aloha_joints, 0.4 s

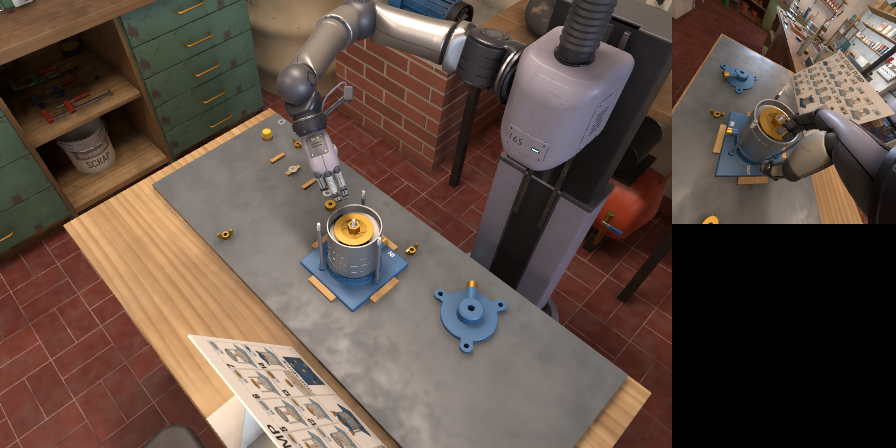R joints 105 75 82 104 -56 -68 -28, 444 -194 1041, -18 13 -97, 53 85 1, 41, tips 13 13 105, 20 67 106, 5 66 105, -9 34 55. Torso joints 785. Base. Camera 883 305 1755, -41 -47 -78, -73 68 -3
[1.833, 1.309, 1.431, 1.824, -0.974, -1.182, -0.497, 0.51, 0.013, 0.013, 0.105, 0.020, 0.067, 0.106, 0.005, 0.066, 0.105, -0.009, 0.034, 0.055, 0.785, 0.000, 0.000, 0.000]

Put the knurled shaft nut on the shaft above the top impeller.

[1.759, 1.441, 1.377, 1.781, -0.941, -1.298, -1.064, 0.43, 0.013, 0.017, 0.105, 0.020, 0.063, 0.105, 0.005, 0.063, 0.105, -0.009, 0.034, 0.055, 0.785, 0.000, 0.000, 0.000]
